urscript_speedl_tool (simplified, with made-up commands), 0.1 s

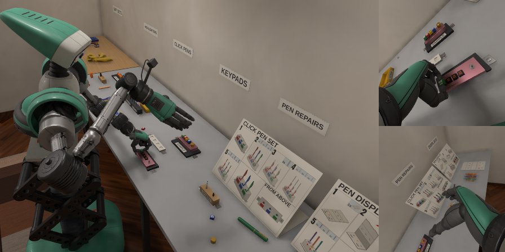R -5 510 884, 50 59 64, 67 20 -71, 96, tips 15 -12 123, 21 106 124, 4 106 125, -13 107 122, -28 104 102. L -191 895 1121, -5 100 -3, -84 -6 -54, 6, tips 17 -32 107, 18 -60 108, 6 -45 64, -10 -43 56, -21 -41 51. Base. Camera 919, 3 54 84, 100 -6 0

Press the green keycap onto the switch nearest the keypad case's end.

right: speedl(in_tool([0.000, 0.000, 0.000, 0.00, 0.00, 0.00]), a=5)
right: rq_move(0)
right: set_thumb([0.000, 0.000, 0.000])
right: set_index([0.000, 0.000, 0.000])
right: set_middle([0.000, 0.000, 0.000])
right: set_ring([0.000, 0.000, 0.000])
right: set_little([0.000, 0.000, 0.000])
left: speedl(in_tool([0.001, -0.001, 0.022, -0.22, 0.00, -0.04]), a=5)
left: rq_move(255)
left: set_thumb([0.006, -0.010, 0.001])
left: set_index([0.000, 0.010, -0.001])
left: set_middle([0.000, 0.000, -0.013])
left: set_ring([0.000, 0.000, 0.000])
left: set_little([0.000, 0.000, 0.000])
set_base([0.000, 0.000, 0.00])
